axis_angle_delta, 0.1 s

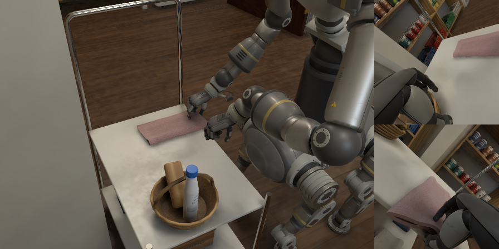R 344 -322 455, 29 0 -96, 96 0 29, 15, tips 13 19 104, 13 56 104, 6 37 59, -8 34 54, -18 33 48. L 420 -30 606, 0 0 -100, -82 57 0, 31, tips 13 -9 104, 13 -69 105, 5 -36 62, -9 -34 55, -18 -32 50. Camera 902 669 1366, -36 -68 -64, -89 46 2

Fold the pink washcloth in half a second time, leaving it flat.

right position: 0.4 -0.1 0.2; rotation: -0.05 1.00 0.00 4.2; gripper: 0.0; thumb: 0.0 0.7 -0.1; index: 0.0 -0.4 -0.1; middle: 0.0 0.0 -0.2; ring: 0.0 0.0 -0.2; little: 0.1 0.0 -0.2
left position: 0.0 0.0 0.0; gripper: 3.1; thumb: 0.1 0.0 0.0; index: 0.0 0.0 0.0; middle: 0.0 0.0 0.0; ring: 0.0 0.0 0.0; little: 0.1 0.0 -0.1
